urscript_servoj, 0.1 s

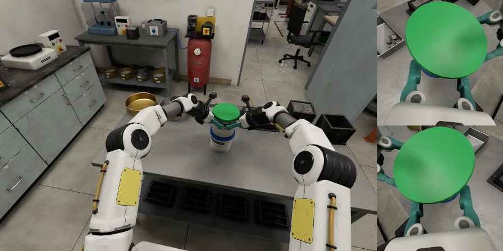R joints 12 56 22 59 29 46 -77, 680 -70 1023, 39 60 -70, 84 -54 0, 72. L joints 15 61 41 59 3 39 -59, 679 17 1023, 39 -59 -70, -83 -56 0, 72. Torso joints 672. Camera 29 16 1581, 72 14 -68, 19 -98 0
servoj([0.2163, 0.9767, 0.3919, 1.0322, 0.5026, 0.8004, -1.3432]) # right
rq_move(0) # right
servoj([0.2699, 1.0577, 0.7216, 1.0320, 0.0521, 0.6876, -1.0341]) # left
rq_move(0) # left
set_torso([0.672])

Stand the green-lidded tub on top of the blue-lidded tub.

servoj([0.2117, 0.9906, 0.4064, 1.0285, 0.5045, 0.8027, -1.3682]) # right
servoj([0.2643, 1.0719, 0.7341, 1.0272, 0.0536, 0.6880, -1.0560]) # left
